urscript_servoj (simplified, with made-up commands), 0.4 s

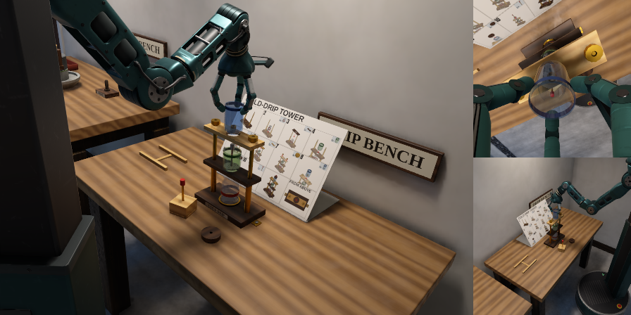R joints 45 30 92 18 -86 155, 463 -331 332, -1 -1 -100, -96 27 0, 49, tips 0 -33 152, 29 17 151, -28 16 152. Torso joints 814. Base. Camera -543 -306 687, 89 -4 -45, -1 -100 6
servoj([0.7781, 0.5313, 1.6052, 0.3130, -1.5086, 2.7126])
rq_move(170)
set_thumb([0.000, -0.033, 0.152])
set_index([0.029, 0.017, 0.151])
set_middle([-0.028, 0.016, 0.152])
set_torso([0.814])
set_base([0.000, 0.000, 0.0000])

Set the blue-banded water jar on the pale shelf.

servoj([0.7797, 0.5184, 1.5879, 0.3150, -1.4794, 2.7014])
rq_move(196)
set_thumb([0.000, -0.022, 0.148])
set_index([0.014, 0.011, 0.146])
set_middle([-0.012, 0.010, 0.147])
set_base([0.000, 0.000, -0.0003])
